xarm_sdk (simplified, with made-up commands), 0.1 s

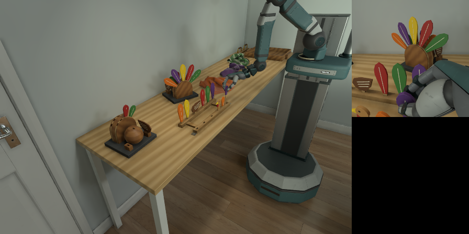R 412 -345 118, 74 -6 -67, -4 -100 5, 2, tips 15 38 124, 24 55 126, 7 55 125. Base. Camera 1506 202 653, -64 -57 -52, -64 77 -7
arm.set_servo_cartesian([412.2, -344.6, 118.0, 175.6, -47.9, 1.2])
arm.set_gripper_position(15)
arm.move_thumb(15.2, 38.4, 124.4)
arm.move_index(23.9, 54.9, 125.6)
arm.move_middle(6.6, 55.1, 125.4)
base.move(0.0, 0.0, 0.0)

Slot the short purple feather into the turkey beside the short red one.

arm.set_servo_cartesian([427.9, -367.1, 163.8, 175.6, -46.9, 1.2])
arm.set_gripper_position(0)
arm.move_thumb(16.3, 48.2, 121.3)
arm.move_index(22.7, 49.7, 123.8)
arm.move_middle(5.9, 51.3, 124.2)
